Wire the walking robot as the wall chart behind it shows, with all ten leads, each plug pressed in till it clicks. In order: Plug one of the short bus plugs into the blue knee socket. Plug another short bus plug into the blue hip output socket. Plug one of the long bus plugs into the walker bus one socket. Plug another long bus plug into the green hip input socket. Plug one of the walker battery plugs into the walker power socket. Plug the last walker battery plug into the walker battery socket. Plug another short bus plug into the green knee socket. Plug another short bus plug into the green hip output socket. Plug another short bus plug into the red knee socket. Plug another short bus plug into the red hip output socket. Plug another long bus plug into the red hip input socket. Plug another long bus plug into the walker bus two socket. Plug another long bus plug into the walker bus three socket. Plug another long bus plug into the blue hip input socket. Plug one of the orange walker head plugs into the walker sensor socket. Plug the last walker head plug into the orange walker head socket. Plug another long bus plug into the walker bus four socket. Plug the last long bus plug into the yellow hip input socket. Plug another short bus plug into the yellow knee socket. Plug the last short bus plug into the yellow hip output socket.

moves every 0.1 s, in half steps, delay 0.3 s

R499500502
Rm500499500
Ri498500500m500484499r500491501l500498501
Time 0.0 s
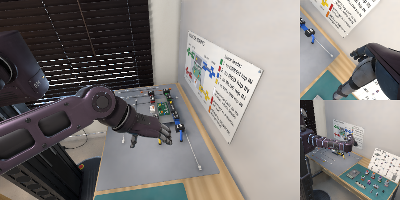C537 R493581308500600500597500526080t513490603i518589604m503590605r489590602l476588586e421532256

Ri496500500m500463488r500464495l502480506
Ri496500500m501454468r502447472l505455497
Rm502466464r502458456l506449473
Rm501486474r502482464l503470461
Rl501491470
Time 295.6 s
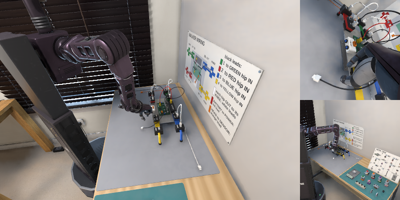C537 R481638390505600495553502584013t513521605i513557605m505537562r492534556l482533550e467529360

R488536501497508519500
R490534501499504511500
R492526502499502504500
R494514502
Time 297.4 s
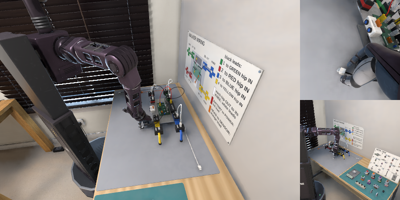C537 R476655389481598490560519577013t513521605i513557605m505537562r492534556l482533550e471543364

R499502502
hold
Rt500505500i500496500
hold
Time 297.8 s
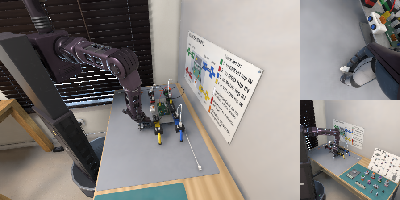C537 R475657389481598490560520577013t513521605i513557605m505537562r492534556l482533550e471544364

Rt500505500i500495500
Rt500505500i500495500
Rt500504500i501495500
hold
Rt500507497i501492497r500500499
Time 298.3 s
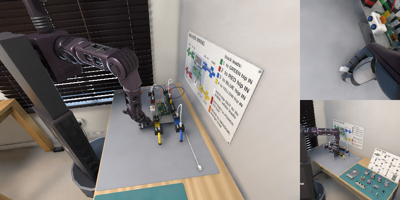C537 R475657389481598490560519577004t513527605i513552605m505537562r492534556l482533550e471544364

Rt501515494i502485494m500500497r500500497l500500498
Rt502521491i503481491
Rt503520492l500500498
Ri501481491m500500497r500500498l500500498
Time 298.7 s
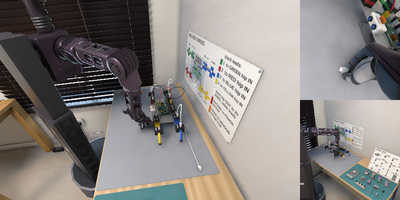C537 R475657389481598490560519577002t512528604i513549605m505537561r492534554l482533549e471544364

Rt506518493i496482491r500500498
Rt506517493i496483492m500500497r500500498l501501498
hold
Rm500500498r500500498l500500498
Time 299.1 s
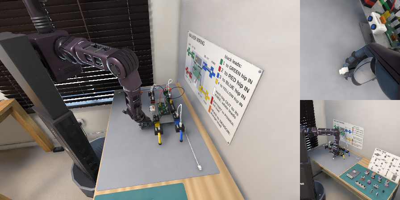C537 R475657389481598490560519577000t508531603i520548605m505537558r492534552l482533547e471544364

hold
Rm500500498r500500498l500500498
R499490502
R501472504501498496500
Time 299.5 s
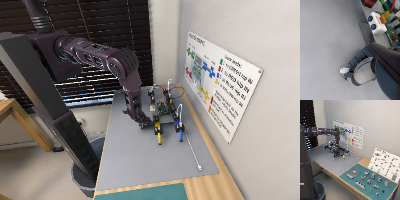C537 R475657389481598490560519577001t509529604i513549605m505537555r492534549l482534544e471544364

R506456507502496491500
R512446507504494482500t505519493m500501499r500501499l500501500
R517442510506492476500
R522440513507492471500
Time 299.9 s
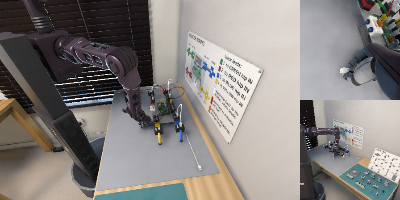C537 R476654389483598490560518578001t509529604i513549605m506537554r492534548l482534543e471542363

R527442516506490467500
R531446515505488465500
R537450513503486464500t504520492r499501499
R543456513503488464500
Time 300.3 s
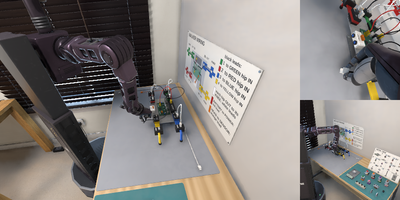C537 R481641391504600494557503582001t509529604i513549605m506538553r492535548l482535543e468531361

R553462511501488467500e489490489
R566468507499488467500e491498490
R574478505498488468500e499506496
R578486504496488470500e507516504
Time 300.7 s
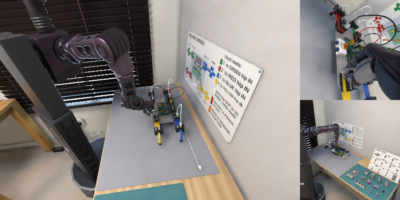C537 R489632393526597497549489586001t509529604i514549605m506538553r491535547l482535543e467527360

R573490503494486471500
R563492504495482472500
R551494505495480472500
R545492505496480470500
